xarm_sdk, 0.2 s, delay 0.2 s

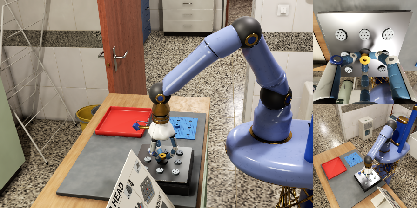R 463 199 104, 1 0 -100, -53 -85 -1, 24, tips 0 -20 146, 17 10 147, -18 10 146. Base. Camera 287 1148 841, 17 -86 -48, -98 -17 -5
arm.set_servo_cartesian([462.6, 199.5, 103.6, -179.5, -0.4, -31.9])
arm.set_gripper_position(146)
arm.move_thumb(0.0, -19.6, 146.3)
arm.move_index(17.5, 10.1, 146.5)
arm.move_middle(-17.9, 10.4, 146.2)
base.move(0.0, 0.0, 0.0)

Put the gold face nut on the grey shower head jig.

arm.set_servo_cartesian([462.8, 199.2, 103.4, -179.5, -0.4, -12.5])
arm.set_gripper_position(42)
arm.move_thumb(0.0, -12.2, 143.4)
arm.move_index(8.4, 5.2, 142.3)
arm.move_middle(-9.1, 5.3, 142.1)
base.move(-0.1, 0.0, 0.0)
